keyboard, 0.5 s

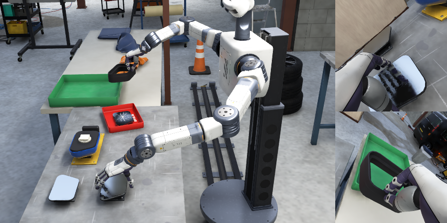R -222 784 2074, -15 99 5, -94 -16 29, 0, tips 15 41 124, 24 52 126, 6 53 125, -10 43 56, -22 42 51. L -221 936 1215, -11 99 0, 99 11 -1, 96, tips 15 17 120, 21 -106 124, 4 -111 123, -12 -111 120, -28 -108 100. Base. Camera 975, -1 45 89, 100 2 0

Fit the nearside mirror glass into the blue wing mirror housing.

L> f1 w1 thumb 0 -5 3 index 0 9 4 middle 0 6 3 ring 0 6 2 little 0 8 5
